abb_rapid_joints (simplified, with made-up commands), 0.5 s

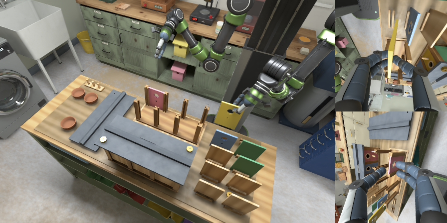R joints 83 2 136 78 -97 125, 309 -544 328, 61 -13 -78, -79 -20 -58, 21, tips 0 -20 145, 12 19 147, -12 19 147. L joints -33 17 125 -5 -102 -145, 458 -69 290, -8 -33 -94, 100 -5 -7, 3, tips 0 10 145, 12 -10 146, -12 -10 146. Torso joints 724. Base. Camera 1091 -156 936, -58 -23 -78, -41 91 4
T_ROB_R: MoveAbsJ [83.5,2.2,135.9,77.8,-96.6,124.7], v10, fine, tool0;
T_ROB_R: g_MoveTo 21.3;
T_ROB_R: Set_thumb [0.0,-19.6,145.0];
T_ROB_R: Set_index [11.5,18.8,146.6];
T_ROB_R: Set_middle [-11.5,18.8,146.6];
T_ROB_L: MoveAbsJ [-33.3,17.2,124.9,-4.9,-102.2,-144.6], v10, fine, tool0;
T_ROB_L: g_MoveTo 2.6;
T_ROB_L: Set_thumb [0.0,9.8,144.8];
T_ROB_L: Set_index [11.5,-9.8,146.3];
T_ROB_L: Set_middle [-11.5,-10.0,146.4];
Set_torso [724.2];
Set_base [0.0,0.0,0.0];

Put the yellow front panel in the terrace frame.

T_ROB_R: MoveAbsJ [83.5,2.2,135.9,77.8,-96.6,124.8], v10, fine, tool0;
T_ROB_R: g_MoveTo 21.2;
T_ROB_R: Set_thumb [0.0,-19.9,145.1];
T_ROB_R: Set_index [11.5,18.6,146.2];
T_ROB_R: Set_middle [-11.5,18.6,146.2];
T_ROB_L: MoveAbsJ [-46.9,29.1,114.5,-13.4,-103.2,-135.1], v300, fine, tool0;
T_ROB_L: g_MoveTo 0.0;
T_ROB_L: Set_thumb [0.0,-3.8,137.8];
T_ROB_L: Set_index [11.5,1.1,141.6];
T_ROB_L: Set_middle [-11.5,2.0,141.4];
Set_base [-0.1,-0.2,0.0];
